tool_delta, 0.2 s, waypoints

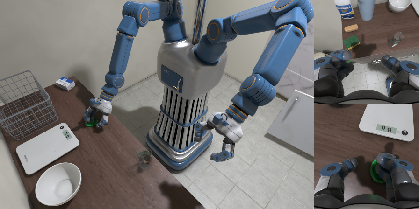R -288 699 579, -43 67 -61, -81 0 58, 36, tips 0 -30 116, 15 28 117, -12 29 117. L 159 507 322, -58 71 -40, -56 0 83, 56, tips 0 40 111, 15 -39 112, -15 -39 112. Camera 736, 1 71 70, 100 -1 0

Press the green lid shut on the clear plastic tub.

R490486493500499500499t500500500i500500500m496500500 L500500501500500500501t500500499i500500499m500499500
